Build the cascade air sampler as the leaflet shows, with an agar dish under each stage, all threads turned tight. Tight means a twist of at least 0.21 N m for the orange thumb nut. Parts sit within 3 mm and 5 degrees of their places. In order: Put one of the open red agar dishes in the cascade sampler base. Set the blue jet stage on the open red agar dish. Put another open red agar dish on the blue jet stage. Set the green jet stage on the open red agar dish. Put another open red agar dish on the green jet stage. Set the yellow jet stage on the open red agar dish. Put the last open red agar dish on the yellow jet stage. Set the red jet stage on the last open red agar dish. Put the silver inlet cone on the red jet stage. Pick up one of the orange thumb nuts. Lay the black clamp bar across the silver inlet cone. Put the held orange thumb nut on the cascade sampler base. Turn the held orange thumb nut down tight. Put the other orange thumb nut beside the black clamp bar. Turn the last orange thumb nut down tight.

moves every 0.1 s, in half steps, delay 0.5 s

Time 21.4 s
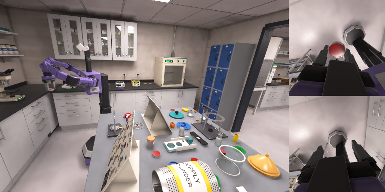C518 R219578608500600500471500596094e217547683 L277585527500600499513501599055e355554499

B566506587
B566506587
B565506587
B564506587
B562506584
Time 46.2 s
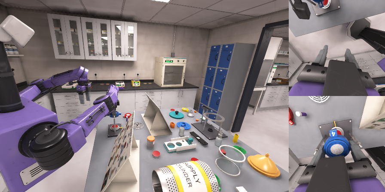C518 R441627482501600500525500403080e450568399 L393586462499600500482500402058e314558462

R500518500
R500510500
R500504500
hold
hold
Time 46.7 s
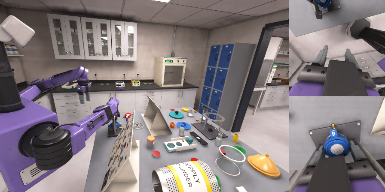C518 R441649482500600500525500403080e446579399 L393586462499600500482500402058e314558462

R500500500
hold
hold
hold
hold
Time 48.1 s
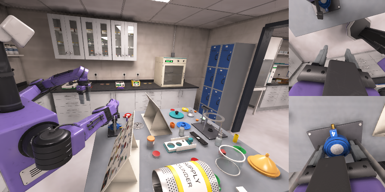C518 R441651482501600500525500403084e446579399 L393586462499600500482500402058e314558462

R500382500
R501364498
R500358497
R504358495e504436491
R508360493e500442490
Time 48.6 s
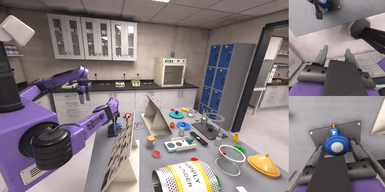C518 R441644482501600501525500403086e448575399 L393586462499600500482500402058e314558462

R526372479e526444482
R548390461499500502486
R569406442
R586418427
R593426420e596450427
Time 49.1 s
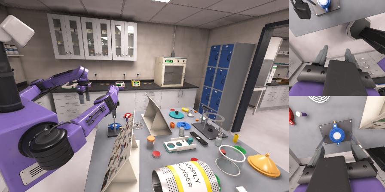C518 R441615482501600501525501403086e451560398 L393586462499600500482500402058e314558462

R596430417e588458424
R599436417e579468422
R600442415e573472420
R603454415e567480418
R605462412e563486417
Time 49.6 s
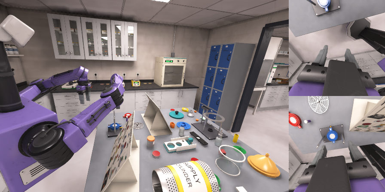C518 R455595471500600501525501403072e467547387 L393586462499600500482500402058e314558462

R606474410e559494416
R609482410e557502415
R610492408e553510417
R612498406e549514416
R612502406e542518419
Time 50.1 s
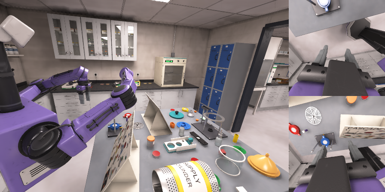C518 R476583453500600501525501403072e483542370 L393586462500600500482500402058e314558462

R610506408e535520421
R604514413e530526427
R595526422e526530437
R578544434e523534447
R564560446e521540456
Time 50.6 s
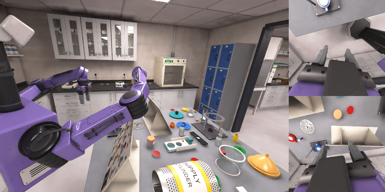C518 R499581434500600501525501403072e495543352 L393586462499600500482500402058e314558462

R549580459
R536598469
R522616481
R510630490
R502638497e510550490
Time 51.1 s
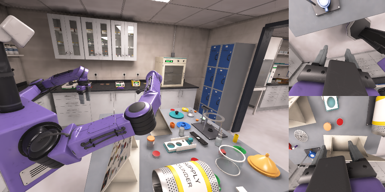C518 R518587419500600501525501403072e500550338 L393586461499600500482500402058e314558462

R498642499500500500500e508550496
R498644499e507554500
R498644499
R500634500
R500618500
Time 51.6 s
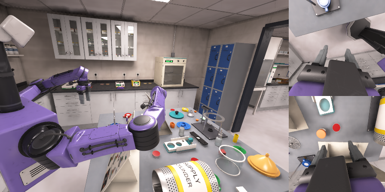C518 R523611415500600500525500403072e503559333 L393586461499600500482500402058e314558462

R500590500
R498564499
R499538502
hold
hold
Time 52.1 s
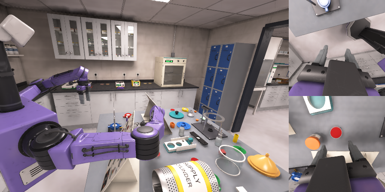C518 R523640415500600500525500403072e504569335 L393586462499600500482500402058e314558462

hold
hold
R515524504
R528548506e498528526
R526560505
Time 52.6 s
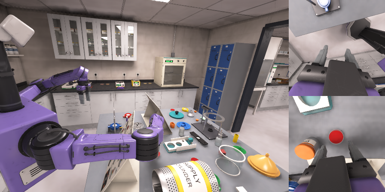C518 R523649415500600500525500403072e504571336 L393586462499600500482500402058e314558462

R516550505
R504528501
hold
R498502499
hold
hold
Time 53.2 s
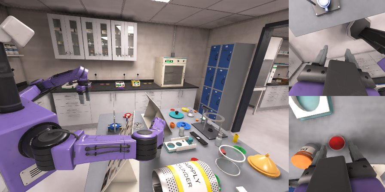C518 R527657416500600500525500403072e503575339 L394586462499600500482500402058e314558462

hold
R500500500500500500480
hold
hold
hold
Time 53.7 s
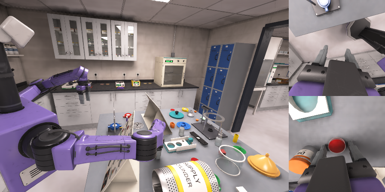C518 R527659416500600500525500403072e503576340 L393586462499600500482500402058e314558462

hold
hold
R500482500
R500452500
R499416502500500500495
R496386499
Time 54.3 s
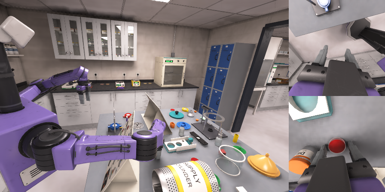C518 R527659416500600500525500403055e503576340 L393586462499600500482500402058e314558462

R495370496e503460477
R494362495e501462478
R494362495
R494362495
R494362495
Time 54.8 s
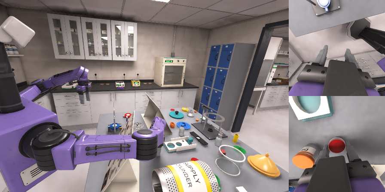C518 R527650416500600500525500403055e504571337 L394586462499600500482500402058e314558462

R495360494
R491362496e492454504
R488368499e490454510
R478380506e489458517
R469392514e487456523
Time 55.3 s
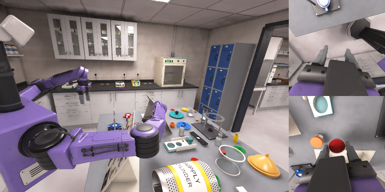C518 R525622415500600501525501403055e504562333 L393586462499600500482500402058e314558462

R455410523
R441428535
R425446546
R412464556e481468548
R402480563e480474553
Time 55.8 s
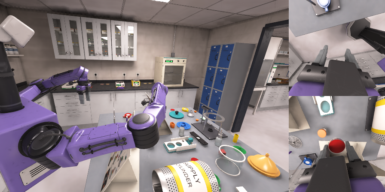C518 R523594415500600500525500403055e502553335 L393586461499600500482500402058e314558462

R394490570e477478560
R389498574e473478565
R385502576e468480569
R386506577e463484575
R389510579e458488578
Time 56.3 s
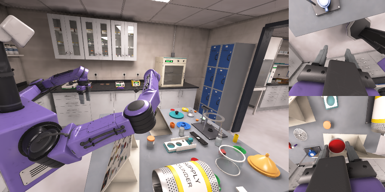C518 R509581423500600500525500403055e498545343 L393586461499600500482500402058e314558462

R395518581e454494580
R399526584e450502582
R403536584e446510584
R407544585e442518586
R412552589e435526586
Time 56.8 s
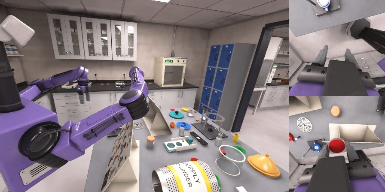C518 R485581439500600499525499403055e491541358 L393586462499600500482500402058e314558462

R416558590e428534588
R418562591e418542588
R420564592e406548584
R425562586e398550578
R433554577e392550566
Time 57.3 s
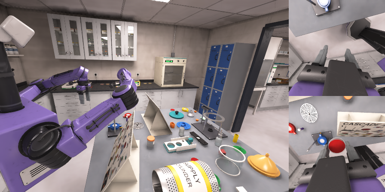C518 R464588456500600499525499403055e478543376 L393586462499600501482500402058e314558462

R448542561e400548552
R464530543
R479520527
hold
hold
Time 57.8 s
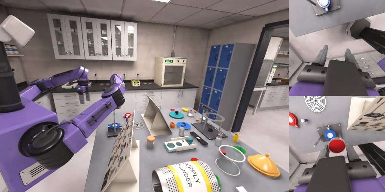C518 R447600475499600499525499403055e458552394 L393586462499600500482500402058e314558462

hold
hold
hold
hold
hold
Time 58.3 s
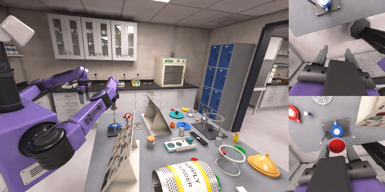C518 R440606482500600500525500403055e446558399 L393586462499600500482500402058e314558462

R500520497
R501544496
R501580496
R501606498
R500624500
R500628500
R500620500e498562503 Le500500500
R498606499e494560505
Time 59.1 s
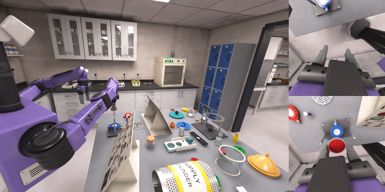C518 R440610482500600500525500403055e449560398 L393586462500600500482500402058e314558462

R498578499
R500548500
R502526501
R500516500
hold
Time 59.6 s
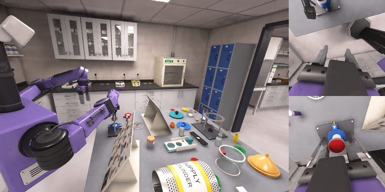C518 R441635482500600500525500403055e449571399 L393586462499600500482500402058e314558462

R500504500
hold
hold
R500502500500500500510
R500502500500500500508
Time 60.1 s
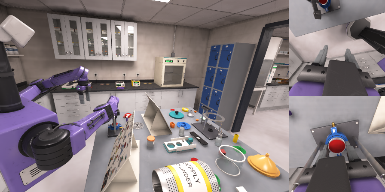C518 R441645482500600500525500403055e448575399 L393586462499600500482500402058e314558462

hold
hold
R500494500
R500466500
R500430500
R500394500
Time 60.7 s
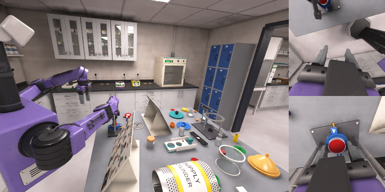C518 R441645482500600500525500403063e448576399 L393586462499600500482500402058e314558462

R500372497
R500360497
R502358494498498499500e496442495
R506376482498488499500
R511398466497474500500
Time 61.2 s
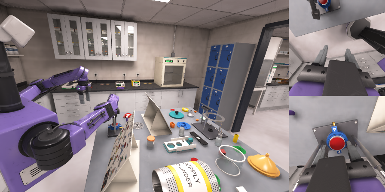C518 R441636482500600500525500403063e450570399 L393586462499600500482500402058e314558462

R520428445499454502500
R526448427499440502531
R529462416499430502500e604468436
R529468412499426502500e597482436
R529470412497426500500e587494435
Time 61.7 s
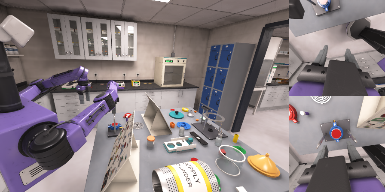C518 R441609480500600500530500405063e453557396 L393586462500600500482500402058e314558462

R531472410498426499500
R531472410498426499500
R531470410497424500500
R531470410497424500500e559506432
R531470410497426500500e557514432
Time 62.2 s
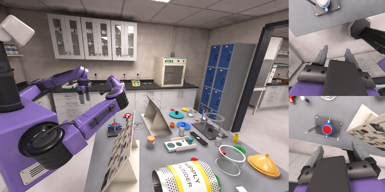C518 R447600463500600501571500430094e474550384 L393586461499600500482500402058e314558462

R529472412497426500500
R529472412497426500500
R529472412497426500500
R529472412497426500500e537512428
R527474418497432500500e531514436
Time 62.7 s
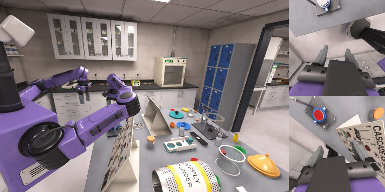C518 R453593445500600501597500476094e488550369 L393586461500600500482500402058e314558462

R525480431497442500500
R517488455497462500500
hold
hold
hold
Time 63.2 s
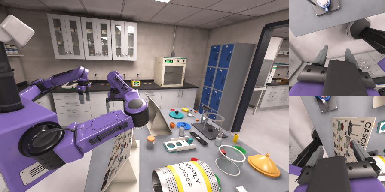C518 R460587427500600501596500529094e497553354 L393586461500600500482500402058e314558462

hold
hold
B503500504
B510500517
B521501535
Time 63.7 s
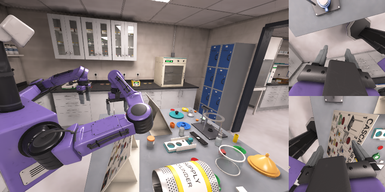C518 R462585421500600500590500544094e499553350 L393586462499600500482500402058e314558462

R498502509 L498502509 B532501552
B540502562
L497504510 B543503568
R498500506500498500500 B543503570
B539502562
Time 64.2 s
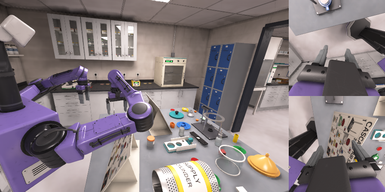C518 R460585427500600500588500548094e501553359 L390585464499600501486501401058e311558463

B532502550
R500498493 B522501535
B511500516
R504498491 L505498494 B506500496
B509500481
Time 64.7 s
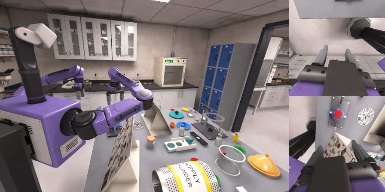C518 R447585467500600499574500567094e502553408 L370586487499600500509500400058e294557465

B517500466
R506502505500502500500 L505502506 B525499452
B531499439
R507504508 L506504509 B536498430
R504502498 L506500499 B540498425
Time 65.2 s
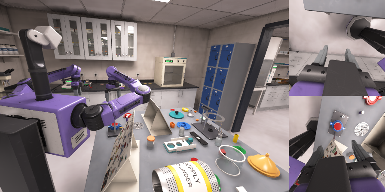C518 R444585475500600500571500571094e502553420 L366585492500600500513501401058e291558468

B542497421
B541497421
B539497423
B537498431
B532498439
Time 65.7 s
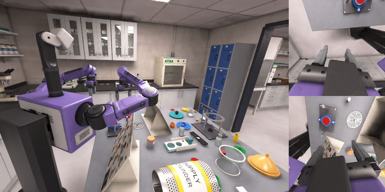C518 R469585476501600500585500553094e514553408 L397586509500600500492500400058e318557500

B526499451
B519499464
B511499480
R494498501 L493498500
L492498501
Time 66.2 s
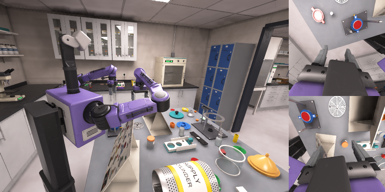C518 R499586468500600500595500530094e525553392 L438586519499600500467500406058e359557530

hold
R497498500
hold
hold
hold
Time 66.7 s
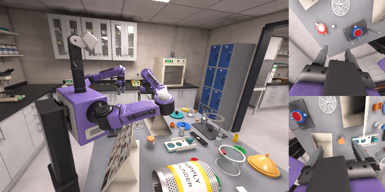C518 R506585464500600500597500523094e527553386 L449586519499600501461500408058e371557537

hold
R520498477
R545500451
R574500423
R589500407e500524404
